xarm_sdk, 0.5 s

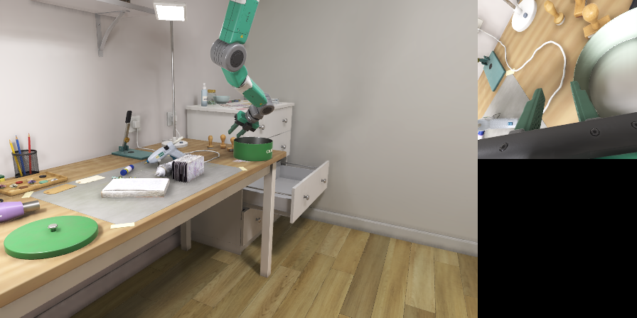R 302 265 876, 11 73 -67, 74 -51 -43, 40. Base. Camera -1084 -506 1143, 85 46 -24, 48 -88 2
arm.set_servo_cartesian([301.5, 264.7, 876.1, -147.3, -36.9, 34.3])
arm.set_gripper_position(306)
base.move(0.0, 0.0, 0.0)

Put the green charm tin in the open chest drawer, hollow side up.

arm.set_servo_cartesian([311.5, 266.8, 868.3, -173.4, -41.8, 50.0])
base.move(0.1, 0.0, 0.0)
